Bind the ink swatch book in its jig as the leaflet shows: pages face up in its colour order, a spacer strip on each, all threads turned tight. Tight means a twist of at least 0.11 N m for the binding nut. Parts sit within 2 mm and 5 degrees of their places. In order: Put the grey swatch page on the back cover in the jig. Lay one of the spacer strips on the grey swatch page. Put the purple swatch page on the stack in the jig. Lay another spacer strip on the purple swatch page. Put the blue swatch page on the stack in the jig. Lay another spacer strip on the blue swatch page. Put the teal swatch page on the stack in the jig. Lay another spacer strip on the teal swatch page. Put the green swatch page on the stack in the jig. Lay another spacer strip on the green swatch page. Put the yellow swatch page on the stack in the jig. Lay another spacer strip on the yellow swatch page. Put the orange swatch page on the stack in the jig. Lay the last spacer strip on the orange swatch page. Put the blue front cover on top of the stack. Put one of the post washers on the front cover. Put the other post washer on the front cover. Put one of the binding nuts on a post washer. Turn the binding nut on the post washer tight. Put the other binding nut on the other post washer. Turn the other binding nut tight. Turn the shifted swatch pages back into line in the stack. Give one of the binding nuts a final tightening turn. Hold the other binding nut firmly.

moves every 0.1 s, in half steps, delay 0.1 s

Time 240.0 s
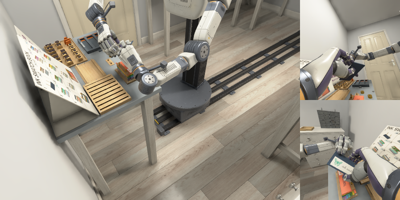C546 R453625463557579477494476403055t515511625i521580626m504580626r488580622l472577609e419591579 L465618454470521593542590493013t515467625i524439625m507439626r490460564l479461559e545631461

L547484448464496499500r500500502l500500501
R504502498504508505500 L550484451451496498500
R506506499514526511500 L539490451446496498500
R507508501520536515500e504372485 L519496454448496497500
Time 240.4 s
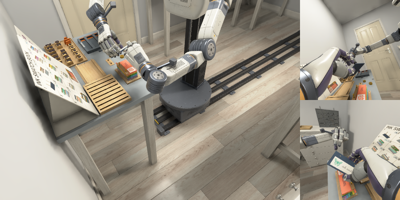C546 R453626463553582476487480403055t515511625i521580626m504580626r488580622l472577609e419585579 L474616443468548582544584468013t515467625i524440625m507439626r490460566l479461560e552624452

R508508503520538515500e517356475 L498504457453496497500
R506508504522536514500e524386470 L485510458455496498500
R508510503522538514500e521438469 L475514454453496499500
R506512499523544516500e518468463 L467518451448494497500
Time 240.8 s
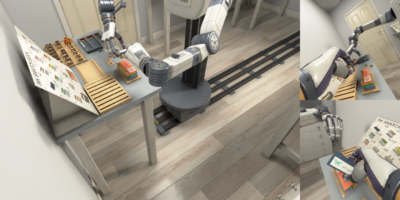C546 R454628464537590477464491407055t515511625i521580626m504580626r488580622l472577609e423563574 L472619433467572561546569444013t515467625i524440625m507439626r490460566l479461560e549612447

R507512497524548518500 L462518449444494497500
R507512497524548518500 L463520449444494497500
R508516499526546519500 L465520448445496499500
R508520499526546519500e547472424 L463522447444494497500
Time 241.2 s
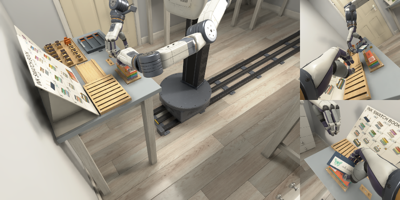C546 R455631464519597483436499423055t515511625i521580626m504580626r488580622l472577609e428558563 L465623422467590528550542424013t515467625i524440625m507439626r490460566l479461560e543599446

R508526499525542517500 L463522447444494497500
R508534499522538514500e542506428 L463522449445494499500
R506544499516526510500e521534449 L475514463461496500500
R502546499e504540474 L488506483482498499500
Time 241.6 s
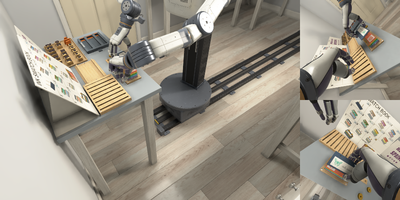C546 R456638464505600494418501442055t515511625i521580626m504580626r488580622l472577609e436558549 L458628410468595494553512416013t515467625i524440625m507439626r490460566l479461560e540594447

R500532500e498528490
hold
hold
hold
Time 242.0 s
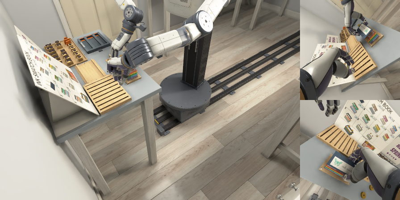C546 R456642464505600495418501443055t515511625i521580626m504580626r488580622l472577609e436562548 L458628410469595492553510416013t515467625i524440625m507439626r490460566l479461560e540594447

R499504498
R499508498
R499512498500502500500
R500510500
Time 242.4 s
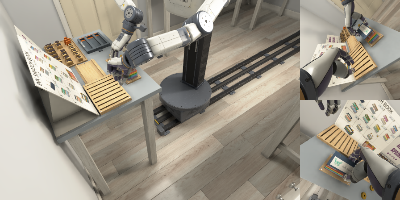C546 R456643463505600495418501443055t515511625i521580626m504580626r488580622l472577609e436563548 L458628410469595492553511416013t515467625i524440625m507439626r490460566l479461560e540594447

R500510500
R500508500
R500508500
R500506500
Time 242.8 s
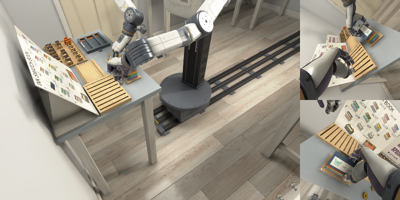C546 R456645463505600495418501443055t515511625i521580626m504580626r488580622l472577609e436564547 L458628410469595492553511416013t515467625i524440625m507439626r490460566l479461560e540594447

R500504500
hold
hold
R500508500t501507500i499496500r500499500
R500516500
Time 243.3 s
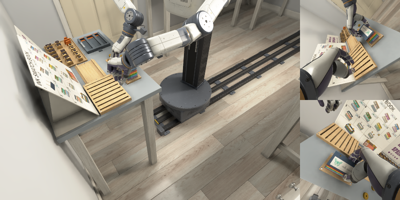C546 R456645463505600495418501443055t515511625i521580626m504580626r488580622l472577609e436565547 L458628410469595492553511416013t515467625i524440625m507439626r490460566l479461560e540594447

Rt501508499
hold
Rr500499500
hold
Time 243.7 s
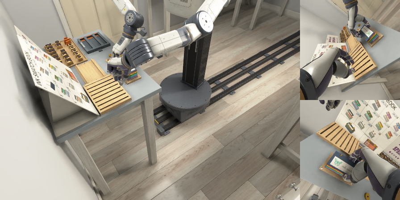C546 R456647463505600495418501443054t516511624i520580626m504580626r488580622l472577609e436566547 L458628410469595492553511416013t515467625i524440625m507439626r490460566l479461560e540594447

Rt500505500i500497500
Rt500502500i500499500m500499500
Rt500499500i500501500m500501500r500501500l500501500
Rt500497500i500503500m500504500r500504500l500504500
Rt500495500i500505500m500506500r500506500l500506500
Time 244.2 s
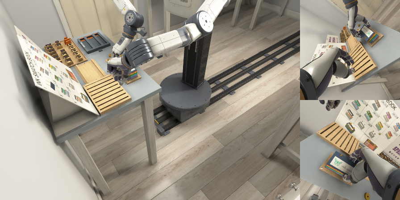C546 R456647463505600495418501443058t516509624i520582626m504582626r487581622l472578609e436566547 L458628410469595492553511416013t515467625i524440625m507439626r490460566l479461560e540594447

Rt500491500i500510500m500510500r500511500l500513499
Rt499494500l501511499
Ri501505500
Rl500503499
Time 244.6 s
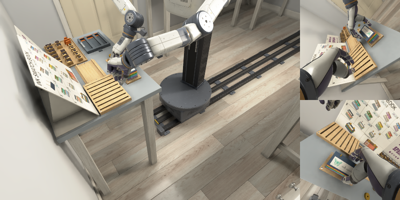C546 R456647463505600495418501443074t515502624i520591626m504591626r487592622l473591608e436566547 L458628410469595492553511416013t515467625i524440625m507439626r490460566l479461560e540594447

hold
R500496500t500501500
R500466500
R500440500e501462513
R500448500
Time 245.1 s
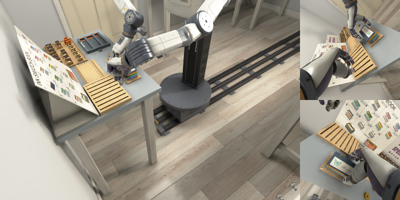C546 R456643463505600495418501443074t515502624i521592626m504591626r487592622l473591609e436562548 L458628410469595492553511416013t515467625i524440625m507439626r490460566l479461560e540594447

R501478502
R500498500
hold
hold
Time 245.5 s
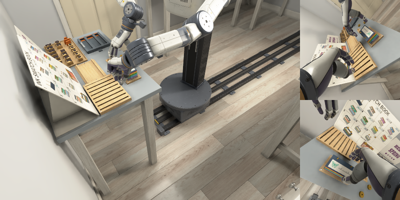C546 R456638464505600495418501443074t515502624i521592626m504591626r487592622l473591609e436560549 L458628410469595492553511416013t515467625i524440625m507439626r490460566l479461560e540594447

hold
Rt500499500m500499500
Rt500496501i498504500m500487497r500493499l500501500
Rt500491500i496509499m500465482r500471491l502483502
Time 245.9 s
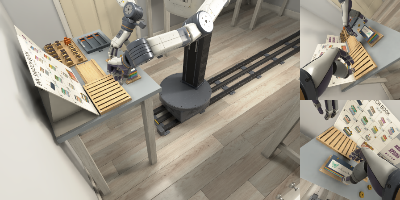C546 R456638463505600495418501443074t515502624i521592626m504591626r487592622l473591609e436560548 L458628410469595492553511416013t515467625i524440625m507439626r490460566l479461560e540594447

Rt500489499i495512498m501459463r502452468l506456490
Rt500490498i496509498m502469455r503459452l507449464
Rr502480457l503470453
Rl501492466
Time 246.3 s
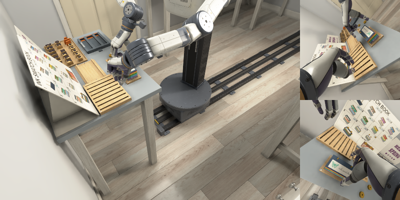C546 R456639463505600495418501443070t515489623i516605624m506545582r490540581l479539585e436560548 L458628410469595492553511416013t515467625i524440625m507439626r490460566l479461560e540594447

Rm500500496r500500493l500502485
Rr500500498l500501496
Rl500501497
Rr500501499
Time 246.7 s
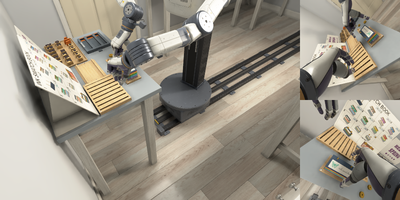C546 R456639463505600495418501443072t515488623i515605624m506544574r490540567l478539560e436560548 L458628410469595492553511416013t515467625i524440625m507439626r490460566l479461560e540594447

hold
R497500508500494500500t500514502i500486502
R490502535498474501500t500517500i500483499
R482502563499454503500t500515497i500485496
R478502578499444503500t500510492i500488485e450490602
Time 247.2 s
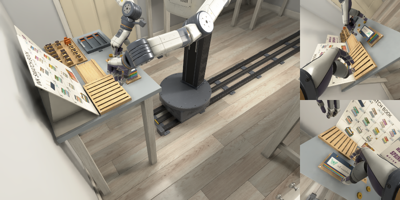C546 R454639470505600496428500431047t515504623i515588623m506544574r490540566l478539560e431560557 L458628410469595492553511416013t515467625i524440625m507439626r490460566l479461560e540594447

R480500577501442502500t501512484i501489485
R481502574501442502500t501510486i501490489
R481502574501442502500t501511491i501490496
R480504577501442502500t501510497i501491499
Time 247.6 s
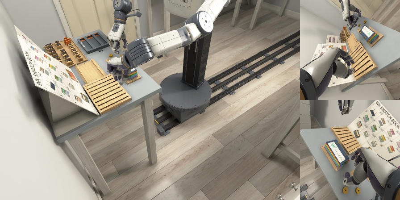C546 R450639485504600498461499408026t516517607i516574608m506544574r490540566l478539560e422559578 L458628410469595492553511416013t515467625i524440625m507439626r490460566l479461560e540594447

R480504577501442502500t501505499
R482502576501444502500t500502499e486518601
R481502574501444502500e489530602
R479504575502444504500t500501500i500499500e496532592
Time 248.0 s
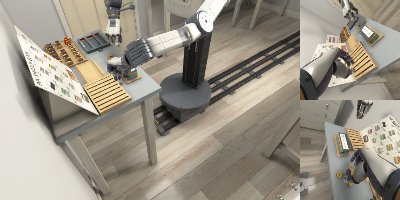C546 R446640499503600499495499400018t517523606i517568608m506544574r490540566l478539560e420560594 L458628410469595492553511416013t515467625i524440625m507439626r490460566l479461560e540594447

R478504573500442504500t500503500e500542583
R481504574501442502500t500501500i500497499m500500499r500500499e502552582
R482514572501446502500i500499500m501500500r500499500e506548566
R486536557501456502500t500501499i500498499
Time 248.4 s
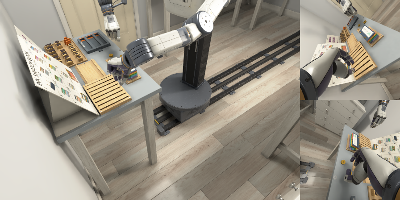C546 R442641516501600500538499408015t517525606i517566608m506544574r490540566l478539560e420571616 L458628410469595492553511416013t515467625i524440625m507439626r490460566l479461560e540594447

R490558540501468502500t500501500i500501500
R494570520503482501500
R498564505t501501500r500501500
R500538500
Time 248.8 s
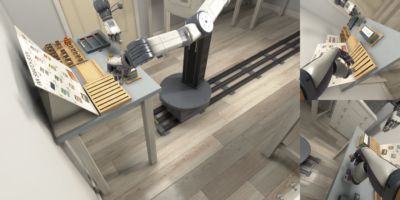C546 R440653521500600500552500414015t517526606i517567608m507544574r490540566l478539560e419578617 L458628410469595492553511416013t515467625i524440625m507439626r490460566l479461560e540594447

Rt500501500
hold
hold
R499516498
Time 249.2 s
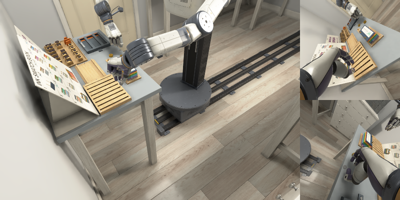C546 R440655521500600501552500414014t517527606i517567608m507544574r490540566l478539560e419578616 L458628410469595492553511416013t515467625i524440625m507439626r490460566l479461560e540594447

R501534497
R502538499e497512488
R501530502e498504490
R500522500497500499500
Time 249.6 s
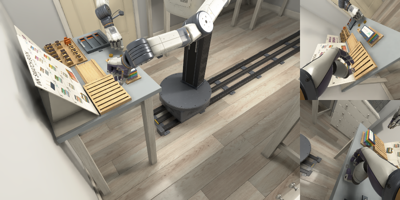C546 R440661521500600501552501414014t517527606i517567608m507544574r490540566l478539560e419580614 L458628410469595492553511416013t515467625i524440625m507439626r490460566l479461560e540594447

R500520500
R500512500
hold
hold
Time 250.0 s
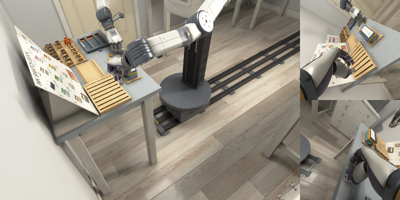C546 R440664521501600500552499414014t517527606i517567607m507544574r490540566l478539560e419581614 L458628410469595492553511416013t515467625i524440625m507439626r490460566l479461560e540594447

Rt500505500i500496500
hold
Ri500496500
Ri500496501
R500502500i500496501
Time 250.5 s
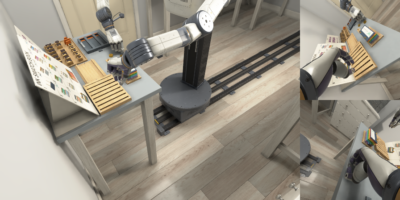C546 R440664521501600500552499414007t517531606i518563607m507544574r490540566l478539560e419581614 L458628410469595492553511416013t515467625i524440625m507439626r490460566l479461560e540594447

Rt500502500i500496500
Rt500503500i500495500
Rt500503500i500495500
Rt501501500i500500501
R498502501t501501499i501498499m499500499r500500499l501500499
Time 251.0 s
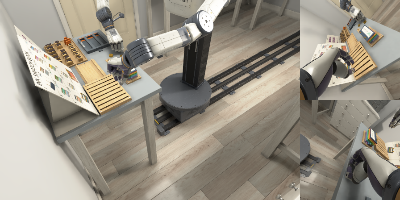C546 R441663521501600499552499414003t517533607i518559608m507544574r490540566l478539560e419581614 L458628410469595492553511416013t515467625i524440625m507439626r490460566l479461560e540594447

Rt501504497i501496497m500500497r500500497l501500497
hold
Rt500505498i500495498m500500497r500500497l501500497
Rm500500497r500500497l501500498
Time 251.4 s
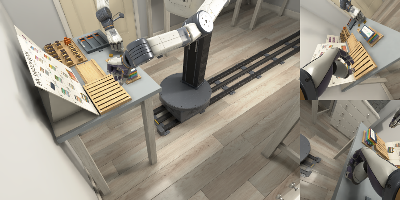C546 R440664521501600500552499414003t518533606i519559607m507544572r490540564l479539557e419581614 L458628410469595492553511416013t515467625i524440625m507439626r490460566l479461560e540594447

Ri501495498m500500497r500500497l501500498
Rm500500497r500500497l500500498
hold
R500496500m500500497r500501497l500500498
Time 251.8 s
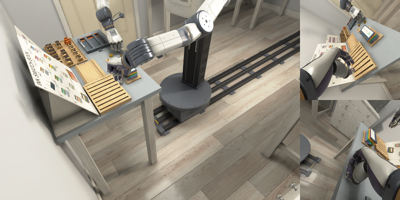C546 R440664521501600500552499414003t517533606i518559608m507544568r490540560l479539554e419581614 L458628410469595492553511416013t515467625i524440625m507439626r490460566l479461560e540594447

R500486500
R500470500m500500497r500501498l500501498
R500454500
R501436497m500501498r499501498
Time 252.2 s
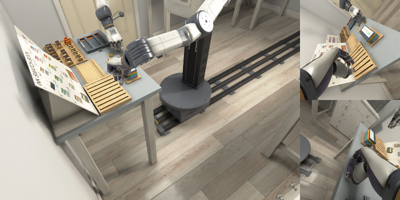C546 R440660521500600500552499414003t517533607i519559608m507544564r490541558l479540552e419579616 L458628410469595492553511416013t515467625i524440625m507439626r490460566l479461560e540594447

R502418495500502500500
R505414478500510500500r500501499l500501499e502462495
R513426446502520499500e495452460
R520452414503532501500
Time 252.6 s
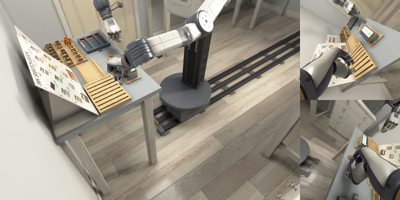C546 R441644518500600499548499412003t517533607i519559608m507545563r490542556l478541551e419572615 L458628410469595492553511416013t515467625i524440625m507439626r490460566l479461560e540593447

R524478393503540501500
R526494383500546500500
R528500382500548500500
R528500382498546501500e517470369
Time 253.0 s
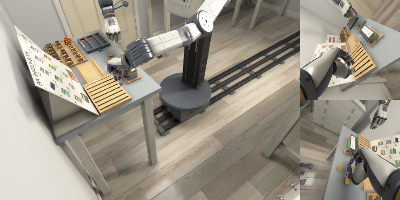C546 R446639497500600501521501402000t517536605i519556606m507545563r490542556l478541551e419564591 L458628410469595492553511416013t515467625i524440625m507439626r490460566l479461560e540594447

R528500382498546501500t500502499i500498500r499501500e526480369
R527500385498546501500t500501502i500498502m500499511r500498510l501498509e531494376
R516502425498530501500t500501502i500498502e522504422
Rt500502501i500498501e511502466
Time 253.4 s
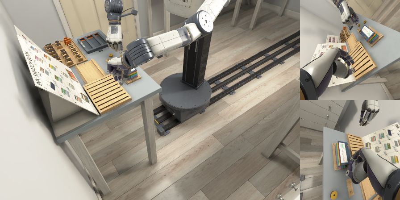C546 R452639474501600501490501401000t518539605i519553607m507543569r490541561l479539556e425561569 L458628410469595492553511416013t515467625i524440625m507439626r490460566l479461560e540593447

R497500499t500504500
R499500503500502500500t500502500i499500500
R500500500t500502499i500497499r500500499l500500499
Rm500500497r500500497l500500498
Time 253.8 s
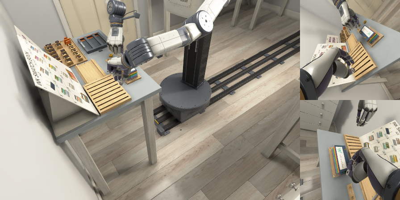C546 R452639472500600501487501401000t518540606i519553608m507544574r490540566l479539560e425561568 L458628410469595492553511416013t515467625i524440625m507439626r490460566l479461560e540594447

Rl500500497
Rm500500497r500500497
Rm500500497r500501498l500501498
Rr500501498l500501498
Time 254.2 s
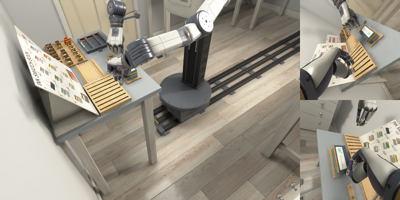C546 R452639472500600501487501401000t517540606i519551608m507544571r490540562l479539557e425561568 L458628410469595492553511416013t515467625i524440625m507439626r490460566l479461560e540594447

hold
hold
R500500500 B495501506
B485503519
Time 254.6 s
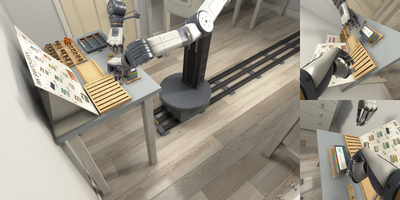C546 R452639472500600501487501401000t517540606i519551608m507544569r490541561l478540555e425561568 L458628410469595492553511416013t515467625i524440625m507439626r490460566l479461560e541594447

B473506535
B461510549
B452514560
B445518569
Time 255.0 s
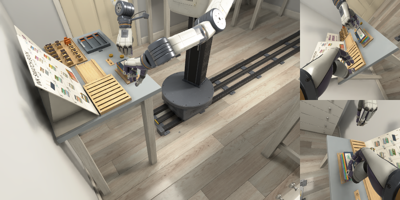C546 R468640469501600501496501400000t517540606i519551608m507544569r490541561l478540555e434561562 L480628407470595489560510421013t515467625i524440625m507439626r490460566l479461560e559594451

B441521575
B441525577
B444529576
B447530574
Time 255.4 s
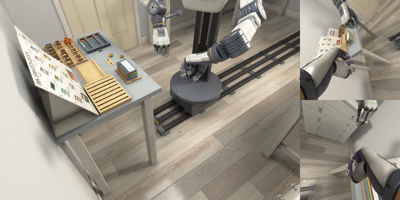C546 R520639466500600501519501402000t517540606i519551608m507544569r490541561l478540555e468561546 L545628409473595482577511437013t515467625i524440625m507439626r490460566l479461560e618594472

B455529566
Rt500501499 B463527557
B473522543
B482515529
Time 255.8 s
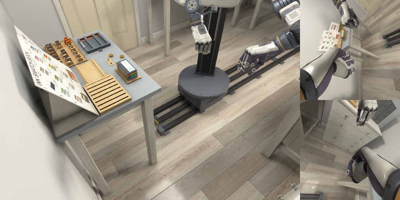C546 R559639467499600501535501406000t517540606i519551608m507544569r490541561l478540555e489561539 L593628415475594478586511451013t515467625i524440625m507439626r490460566l479461560e648594485

B492507514
hold
hold
hold
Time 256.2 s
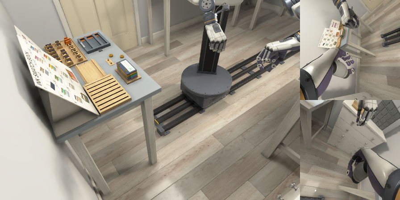C546 R570639468500600501540501408000t517539606i519551608m507544569r490541561l478540555e498561536 L608628418477595477589511455013t515467625i524440625m507439626r490460566l479461560e659594491

hold
hold
hold
hold
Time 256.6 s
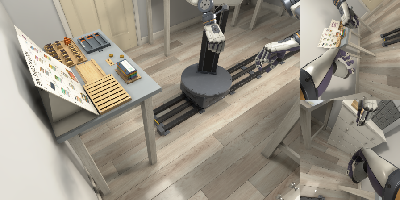C546 R570639468500600501540501408000t517539606i519551608m507544569r490541561l478540555e498561536 L608628418477595477589511455013t515467625i524440625m507439626r490460566l479461560e659594491

hold
R500502500 L500502500
R500508500e500508500 L500508500e500508500
R500516500e500516500 L500516500e500516500
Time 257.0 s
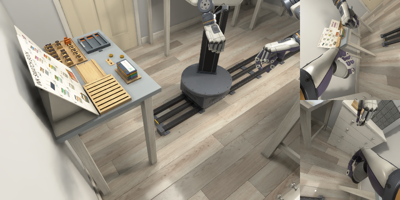C546 R570640468500600501540501408000t517539606i519551608m507544569r490541561l478540555e498562536 L607628418477595477589511455013t515467625i524440625m507439626r490460566l479461560e659594491

R500522500e500522500 L500522500e500524500
R500528500e500528500 L500528500e500528500
R500536500e500536500 L500536500e500536500
R500542500e500542500 L500542500e500542500
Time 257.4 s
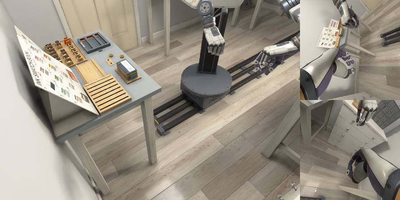C546 R570645468500600501540501408000t517539606i519551608m507544569r490541561l478540555e498567536 L607633418477595477589511455013t515467625i524440625m507439626r490460566l479461560e659600491

R500548500e500546500 L500548500e500546500
R500552500e501550497 L500552500e500546500
R500550500e501548497 L500550500e500544500
R500544500e500544500 L500544500e500542500
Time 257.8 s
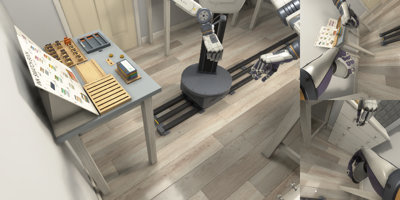C546 R570655468500600501540501408000t517539606i519551608m507544569r490541561l478540555e498577536 L607643418477595477589511455013t515467625i524440625m507439626r490460566l479461560e659609492

R500540500e500540500 L500540500e500542500
R500540500e500540500 L502540499e500542500
R500542500e500542500 L500542500e500542500
R500542500e500542500 L500542500e500542500
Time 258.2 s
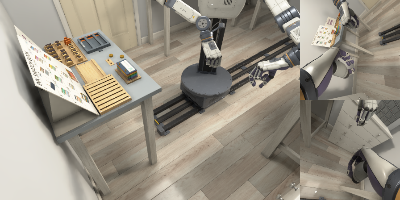C546 R570663468500600501540501408000t517539606i519551608m507544569r490541561l478540555e498586536 L608652418477595477589511455013t515467625i524440625m507439626r490460566l479461560e659618491

R500542500e500542500 L500542500e500542500
R500540500e500542500 L500542500e500542500
R500544500e500544500 L500544500e500544500
R500544500e500544500 L500542500e500542500
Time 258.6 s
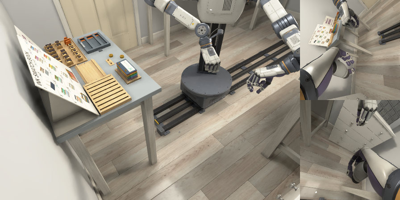C546 R570672468500600501540501408000t517539606i519551608m507544569r490541561l478540555e498594536 L607661418477595477589511455013t515467625i524440625m507439626r490460566l479461560e659627491

R500542500e500542500 L500542500e500540500
R500540500e500540500 L500540500e500540500
R500540500e500540500 L500540500e500542500
R500542500e500542500 L500542500e500542500
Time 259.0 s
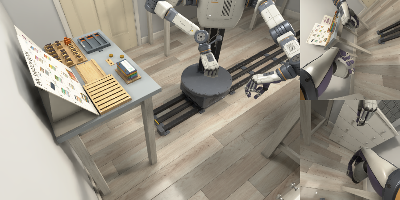C546 R570681468500600501540501408000t517539606i519551608m507544569r490541561l478540555e498603536 L607669418477595477589511455013t515467625i524440625m507439626r490460566l479461560e659635492

R500538500e500540500 L500540500e500540500
R500538500e500540500 L500540500e500540500
R500540500e500540500 L500540500e500540500
R500542500e500542500 L500542500e500540500
